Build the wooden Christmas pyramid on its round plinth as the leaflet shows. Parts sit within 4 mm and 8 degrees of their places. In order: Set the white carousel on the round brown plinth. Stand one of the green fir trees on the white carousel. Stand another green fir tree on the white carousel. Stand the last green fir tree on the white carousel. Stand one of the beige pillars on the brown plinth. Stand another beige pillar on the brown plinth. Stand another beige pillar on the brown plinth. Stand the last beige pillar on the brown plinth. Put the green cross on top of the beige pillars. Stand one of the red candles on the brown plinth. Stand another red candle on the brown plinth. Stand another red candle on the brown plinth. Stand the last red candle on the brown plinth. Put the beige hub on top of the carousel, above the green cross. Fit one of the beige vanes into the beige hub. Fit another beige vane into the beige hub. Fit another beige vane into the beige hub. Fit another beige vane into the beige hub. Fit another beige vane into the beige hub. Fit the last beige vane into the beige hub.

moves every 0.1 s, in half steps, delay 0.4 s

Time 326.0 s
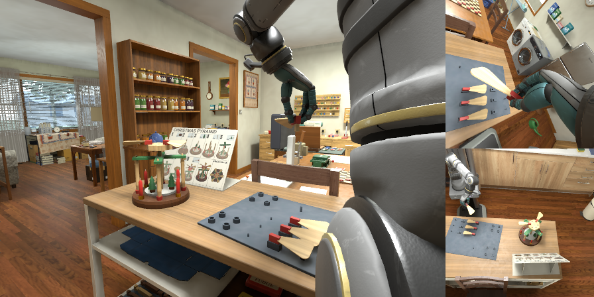C509 R546506380499600501600501504008t512530605i520550606m505550606e531464297

B502512483
B501507491
B500504497
B501507500
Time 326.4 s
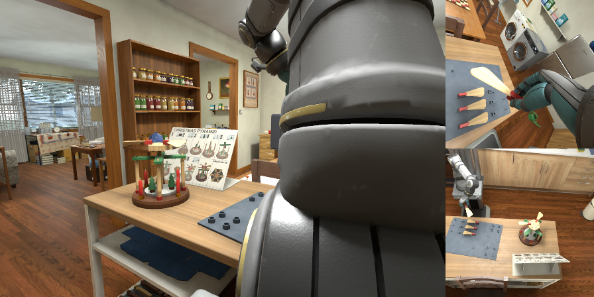C509 R548506382499600501600501496008t512530605i520550606m505550606e526464302

B502515500
B503524500
B504533500
B506541500
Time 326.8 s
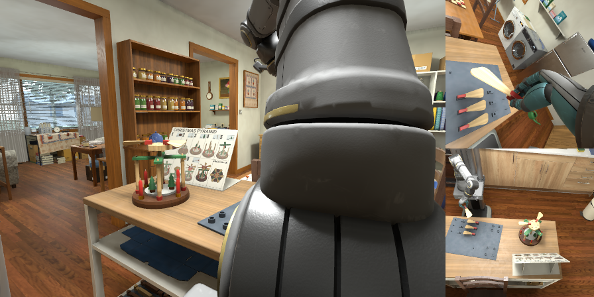C509 R549505383499600501600501494008t512530605i520550606m505550606e525464303

B507548500
B508554500
B508560500
B509566500
